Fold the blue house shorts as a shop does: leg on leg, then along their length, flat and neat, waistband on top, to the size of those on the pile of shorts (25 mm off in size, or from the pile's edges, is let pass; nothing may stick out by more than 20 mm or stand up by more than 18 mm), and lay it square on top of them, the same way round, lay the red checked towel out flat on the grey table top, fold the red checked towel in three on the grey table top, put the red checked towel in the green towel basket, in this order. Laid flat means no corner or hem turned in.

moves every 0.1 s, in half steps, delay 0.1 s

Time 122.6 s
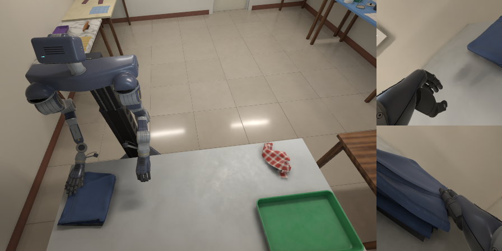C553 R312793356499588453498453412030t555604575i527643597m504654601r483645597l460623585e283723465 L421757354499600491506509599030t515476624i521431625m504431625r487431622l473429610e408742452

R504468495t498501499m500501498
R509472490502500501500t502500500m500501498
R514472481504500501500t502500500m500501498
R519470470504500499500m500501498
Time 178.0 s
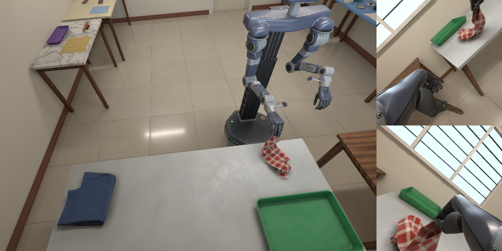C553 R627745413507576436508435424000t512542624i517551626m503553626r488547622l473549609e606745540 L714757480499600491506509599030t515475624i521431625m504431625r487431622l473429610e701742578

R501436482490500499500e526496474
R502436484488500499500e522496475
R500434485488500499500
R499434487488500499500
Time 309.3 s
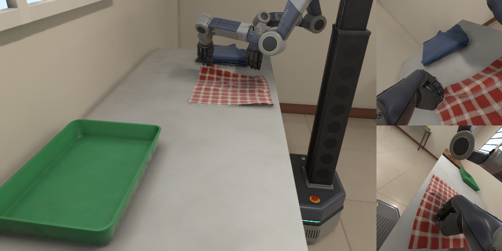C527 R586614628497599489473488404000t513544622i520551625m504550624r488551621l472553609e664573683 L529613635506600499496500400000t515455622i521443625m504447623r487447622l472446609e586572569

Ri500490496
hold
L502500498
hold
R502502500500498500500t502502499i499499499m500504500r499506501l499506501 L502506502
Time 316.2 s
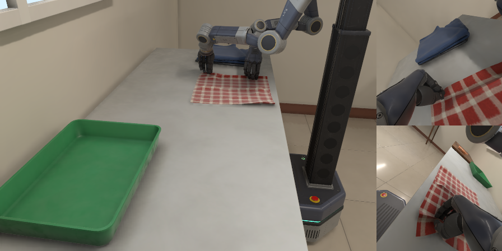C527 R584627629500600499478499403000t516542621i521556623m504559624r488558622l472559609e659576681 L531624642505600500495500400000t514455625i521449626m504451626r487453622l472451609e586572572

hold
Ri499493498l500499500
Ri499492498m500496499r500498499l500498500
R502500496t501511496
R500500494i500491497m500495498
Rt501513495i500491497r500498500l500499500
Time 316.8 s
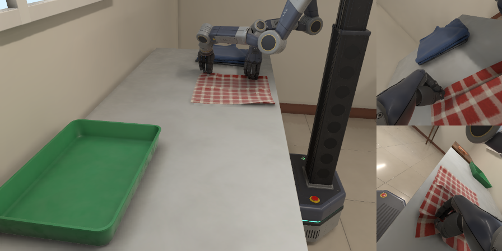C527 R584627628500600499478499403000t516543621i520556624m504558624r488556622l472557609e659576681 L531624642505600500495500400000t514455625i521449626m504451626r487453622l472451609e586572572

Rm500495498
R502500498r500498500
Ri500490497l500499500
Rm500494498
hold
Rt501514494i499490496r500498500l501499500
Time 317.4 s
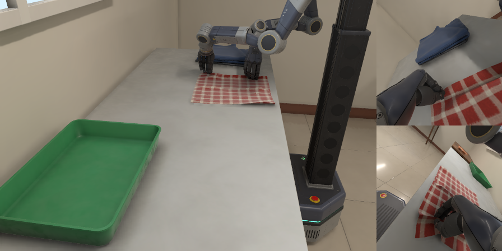C527 R584627628500600499478499403000t516542622i521556625m504558625r487553622l473555609e659576681 L531624642505600500495500400000t514455625i521449626m504451626r487453622l472451609e586572572

Rt501515494m501494498
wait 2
R502502500i499489496m500494498
hold
Rl500499500
Rm501493498r500498499
Rt502516494
hold
Rm500494497
Rt501517493i500488495m500493497r500498500l500499500
hold
Ri499487495
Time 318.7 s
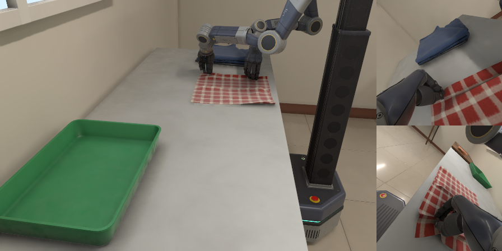C527 R584627628499600499478499403000t516542622i521556625m504557625r487552622l473553609e659576681 L531624642505600500495500400000t514455625i521449626m504451626r487453622l472451609e586572572

hold
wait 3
Lt501502499i500501499m500498499r500496500l500496500
hold
Ll500497500
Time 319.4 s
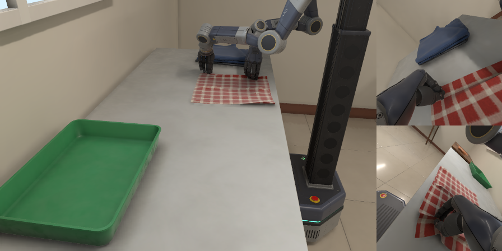C527 R584627628500600499478499403000t516542622i520556625m504557625r487551622l473553609e659576681 L531624642505600500495500400000t514457625i521448626m504450626r487451621l472449609e586572572

Lt502487495i499508497m500503498
Lt503481493i499511496m500505498
R502494500 L500494498
R502484498498500500500 L500486494t503485494i499510496m501504498
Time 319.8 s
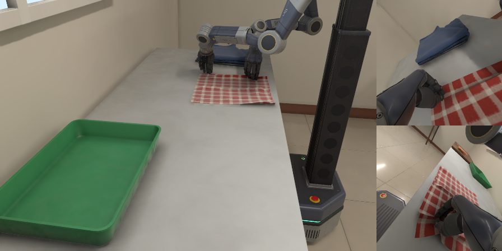C527 R584626628500600499478499403000t516542622i520556625m504557625r487551622l473553609e659576681 L531624642505600500495500400000t514455624i521448626m503450625r487449622l472447609e586572572

R500478492496500500500 L500478490t502490496i499507497m501502498
R500476490496500500500 L502476488t502491497m501502499
R500476488496498502500 L502474486t503487495i499509496m500503498
R500476488496498502500 L500472484t503485494i499510496m500505498
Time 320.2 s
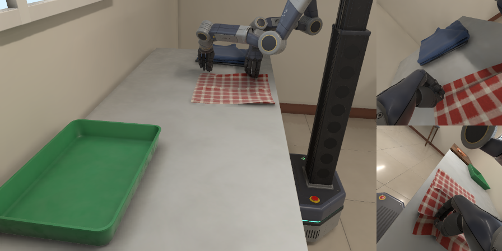C527 R584622626499600497478497403000t516542622i520557625m504557625r487551622l473553609e658576681 L530620639505600500495500400000t514455624i521448626m504449625r487449622l472447609e586573570

R500476486496500500500 L498472480
R500478484496500500500 L498472480m501504498
R500484488 L500480486t503487495
hold
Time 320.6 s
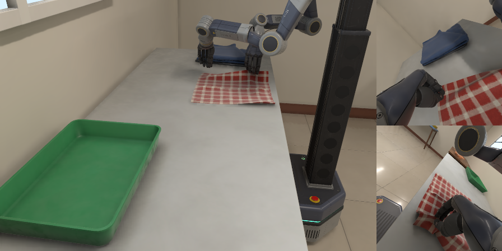C527 R584617623499600494479494403000t516542622i520557625m504557625r487551622l473553609e657576680 L530614636505600500495500400000t514455624i521448626m504450625r487449622l472447609e587573569

L502498498
L502498500t503486494
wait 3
Lt503486494
hold
hold
Lt503485494i499511496
hold
Lt503486494
Lt503487495i499510496
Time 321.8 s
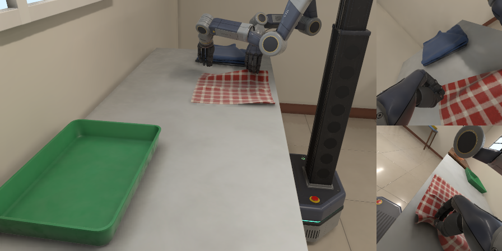C527 R584617623499600494479494403000t516542622i520557625m504557625r487551622l473553609e657576680 L530613635505600500495500400000t514455624i521448626m504450625r487449622l472447609e587573569

Lt502488495i499509496
hold
Lt503487495i499509496
Lt503485494i499510496
Li499511496m500505498
Lt503485494
Lt503486495i498510496m500504498
Lt502489496i498508497
Lt502490496m500503498
Lt502491497i499507498m501503499
Li499508497
hold
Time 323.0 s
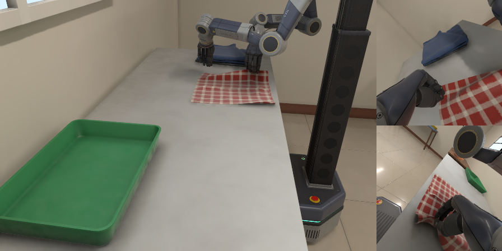C527 R584617623499600494479494403000t516542622i520557625m504557625r487551622l473553609e657576680 L530613635505600500495500400000t514455624i521448626m504450625r487449622l472447609e587573569

Lt502494498i500506498m500502499
Lt502492497i500506498
hold
Lt502493498
Lt502492497
hold
Lt502493498
Lt502492497
hold
Lt502493498
Lt502492497
hold
Lt502493498
Lt502492497
hold
Lt502493498
Lt502492497
hold
L502504500t501500499i500498500m500495500r500493501l499494501
L502510502t501519501i501484501m500479502r500485501l498483502
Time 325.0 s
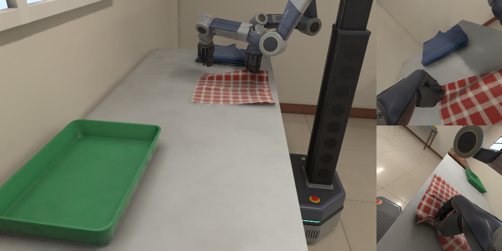C527 R584617623499600494479494403000t516542622i520557625m504557625r487551622l473553609e657576680 L530613635505600500495500400000t514455624i522448626m504449626r487449622l472447609e587573569

L502514502t501531501i500473500m500468502r500474501l499474501
L502518502500502500500t501531501i500474500m500478500r500474499l501478500
L502522504i498482498m500487498l501486499
L500522504500502500500i499492499m500495498l502491498
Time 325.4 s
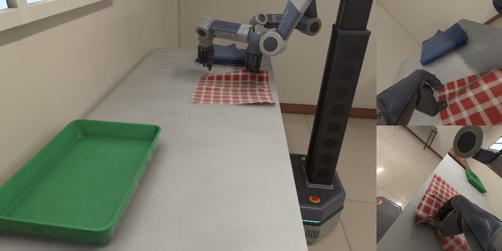C527 R584617623499600494479494403000t516542622i520557625m504557625r487551622l473553609e657576680 L530617636505600500494500400047t515484625i522422627m504421627r487421622l471421611e587573569

L500522502
L502524500l501497499
L502524500
L500524500
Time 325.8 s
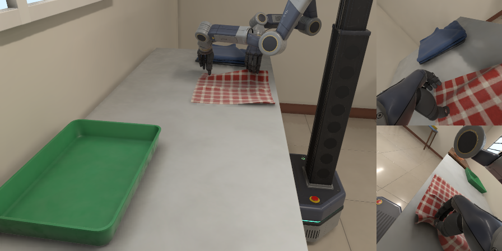C527 R584617623499600494479494403000t516542622i520557625m504557625r487551622l473553609e657576680 L530623636506600500494500400057t515489625i521417626m504417625r487417621l473415609e587573570

L500520500
L500516500
L502510500
hold
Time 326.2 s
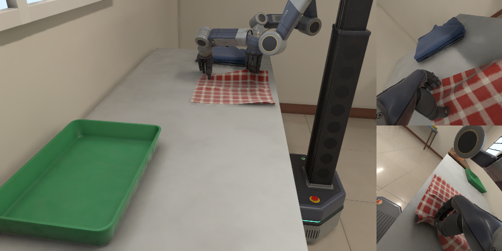C527 R584617623499600494479494403000t516542622i520557625m504557625r487551622l473553609e657576680 L529627637506600500494500400057t516489625i521417626m504417625r487417621l473415609e586573570

L502502500
Lt499500499
hold
L502502498t499495500i500505500m500505501r500505500l500505500
L502502494t500494500m500505500
L502502492r500505500
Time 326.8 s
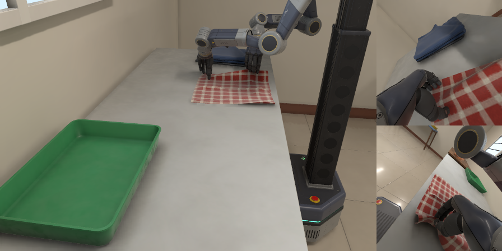C527 R584617623499600494479494403000t516542622i520557625m504557625r487551622l473553609e657576680 L529627637505600500494501400053t515488624i521419626m504419625r487419621l473418609e586573570

L502502494t500494500i500503500m500502500r500506500l500505500
Lt501485498i500507499m500503499l500505500
Lt501480496i499510498m500505499r500505500l500505500
Lt501485497m500506499r500504500l500504500
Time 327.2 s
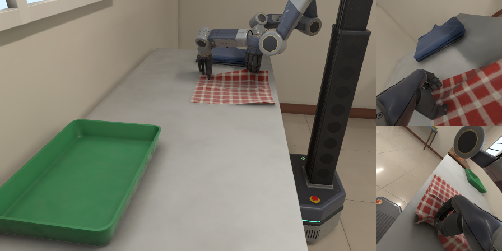C527 R584617623499600494479494403000t516542622i520557625m504557625r487551622l473553609e657576680 L529627636505600500494500400038t516477624i521426625m504423625r487425621l473424609e587573570

Lt500496500i500504500r500505500l500505500
Lt499504502i500500501m500503501r500505500l500505500
Lt499506502r500505500l500505500
Lm500502501r500504500l500504500
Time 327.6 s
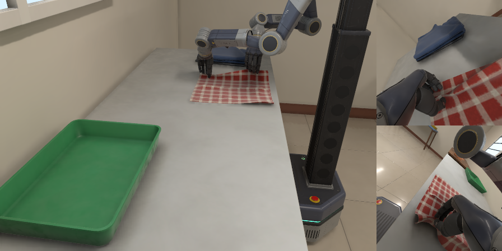C527 R584617623499600494479494403000t516542622i520557625m504557625r487551622l473553609e657576680 L529627636505600500494500400025t516470623i521431625m504429624r487431621l472429609e587573570

L502500498i500501500
L500500494t500502500i501500500r500499500l500499500
L500500492t500504501i500498501m500499501r500496500l500496500
Lt500505501r500494500l500494500
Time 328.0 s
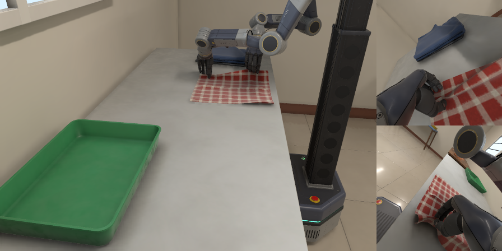C527 R584617623499600494479494403000t516542622i520557625m504557625r487551622l473553609e657576680 L529627635505600500494500400028t515473623i521431625m504430625r487433621l472431609e587573570

Li500498500
Lm500499500
hold
Lt500499500i500501500m499500500r500501500l500501500
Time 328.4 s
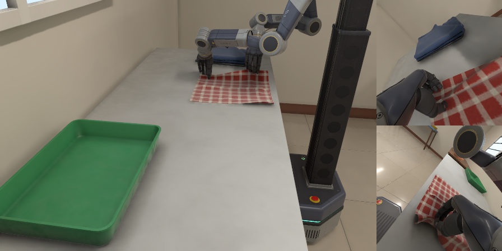C527 R584617623499600494479494403000t516542622i520557625m504557625r487551622l473553609e657576680 L529627635505600500494500400033t515477624i521429625m504429625r487428622l472426609e587573570

L502502496t500495500i500504500m500504500r500505500l500505500
L502502494
L500502494i500504500m500504500r500504500
Lt501492498i500504499r500505500l500505500
L502502498t501484496i500508498m500503499
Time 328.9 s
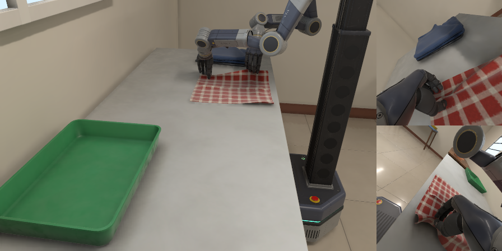C527 R584617623499600494479494403000t516542622i520557625m504557625r487551622l473553609e657576680 L529627634505600500494500400024t515472624i521433625m504433625r487433622l472431609e587573569

Lt501481494i500510497m500504498r500504500l500504500
Lt501488496i500506498m500504499
Lt500494498i500504499r500503500l500503500
L502498496t501494498i500505499m500504500
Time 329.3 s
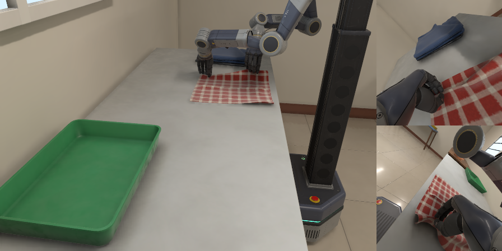C527 R584617623499600494479494403000t516542622i520557625m504557625r487551622l473553609e657576680 L529627634505600500494500400003t516457620i521441623m504437623r487438622l472436609e587573569

L500498494t501493498
Lt501492497i499506498m500504499r500502500l500502500
L502500498t501492497i499507498m500504499r500503500l500502500
Lt501492497l500503500
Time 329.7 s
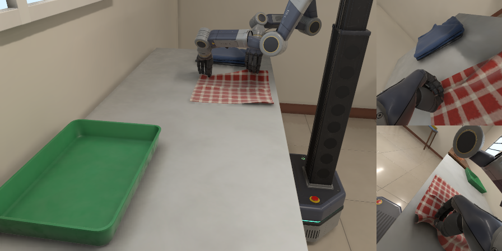C527 R584617623499600494479494403000t516542622i520557625m504557625r487551622l473553609e657576680 L529627633505600500494500400000t516455620i521441623m504440624r487440622l472438609e587573569

hold
Lr500502500
L500500498t501491497i500508498m501503500
L500500494
L500500492t501490496i500509497m500504499l500501500
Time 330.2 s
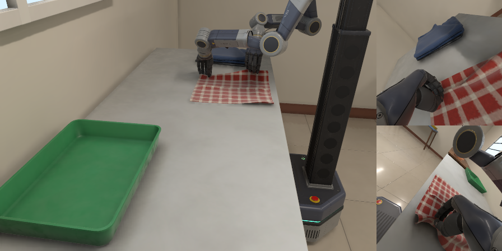C527 R584617623499600494479494403000t516542622i520557625m504557625r487551622l473553609e657576680 L529627633505600500494500400000t516455620i521442624m504441624r487444622l472441609e587573569

Lt501489496i499510497m500505499r500502500l501502500
L502502498m500505498
Lt501489495l500502500
Lt501488495i500511496m500505498r500501500l500502500
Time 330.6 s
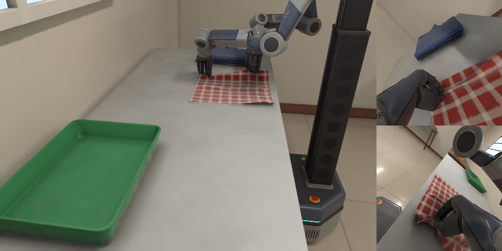C527 R584617623499600494479494403000t516542622i520557625m504557625r487551622l473553609e657576680 L529627632505600500494500400000t516455621i520442625m504442624r487445622l473443609e587573569

L502498498
L502488496
L502476496i499511496m500505498r500501500
L502468494t501487494i499511496
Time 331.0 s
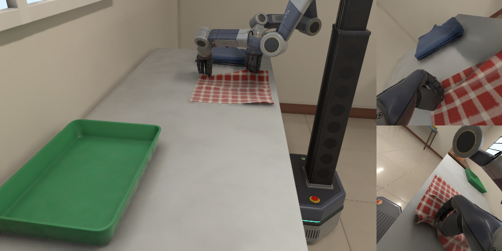C527 R584617623499600494479494403000t516542622i520557625m504557625r487551622l473553609e657576680 L529624632506600500494500400000t516455621i521443625m504442624r487446622l473444609e588573568

L502468490
L500470488500498500500
L498474488i499511496l500501500
L500480488500498500500
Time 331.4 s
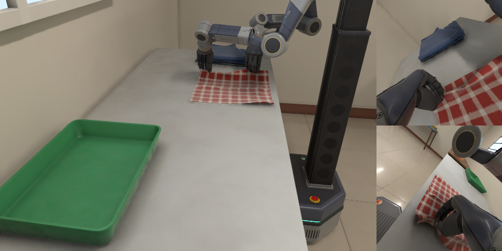C527 R584617623499600494479494403000t516542622i520557625m504557625r487551622l473553609e657576680 L529618629505600500495500400000t516455621i521443625m504443624r487447622l473445609e588574567

L500486490
L502492494m501505498r500501500
hold
hold
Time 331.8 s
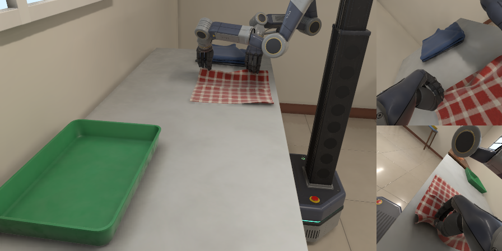C527 R584617623499600494479494403000t516542622i520557625m504557625r487551622l473553609e657576680 L529616628505600500496500400000t516455621i520443625m504443624r487447622l472445609e588574567

hold
R500488492496500502500 L500492494
R500478484494500502500 L500484486
R500476480494500502500 L500480482
R500476480494500502500 L500478480
